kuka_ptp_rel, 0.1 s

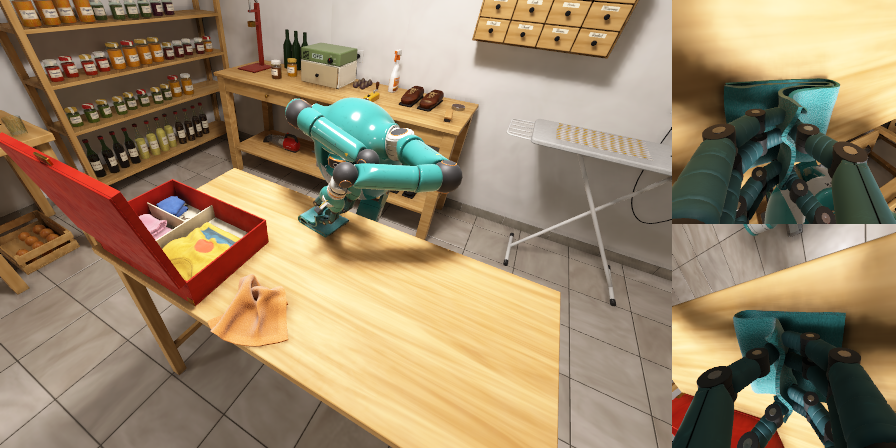R joints 150 4 -99 64 122 -100 5, 401 133 52, 0 -42 -91, 20 89 -41, 0, tips 0 -11 145, 12 5 147, -12 7 146. L joints 114 75 -71 108 -61 76 -42, 472 122 52, -16 -40 -90, -12 -90 42, 0, tips 0 9 145, 12 -6 145, -12 -5 146. Torso joints 326. Base. Camera 1204 565 714, -69 -36 -63, -50 86 5

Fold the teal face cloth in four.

R: PTP_REL {A1 -0.28, A2 -0.97, A3 -0.02, A4 -1.58, A5 -0.23, A6 -0.29, A7 -0.51}
L: PTP_REL {A1 -0.70, A2 0.71, A3 0.30, A4 -0.09, A5 0.37, A6 -0.26, A7 -1.19}
